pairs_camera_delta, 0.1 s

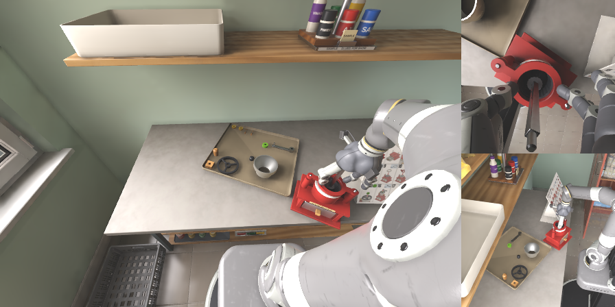R 374 93 586, 0 60 80, 100 -6 5, 66, tips 0 -46 176, 30 95 176, 0 43 178, -30 94 177. Base. Camera 1503, 0 -68 -73

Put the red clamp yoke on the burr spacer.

position x=+0 y=-1 z=+1 rotation rx=-2.0 ry=+0.4 rz=-0.3 grip=-15 thumb thumb_x=+0 thumb_y=+21 thumb_z=-4 index index_x=+0 index_y=+0 index_z=+0 middle middle_x=+0 middle_y=-31 middle_z=-8 ring ring_x=+0 ring_y=+0 ring_z=+0 | base forward=+0 left=+0 turn_left=+0.0
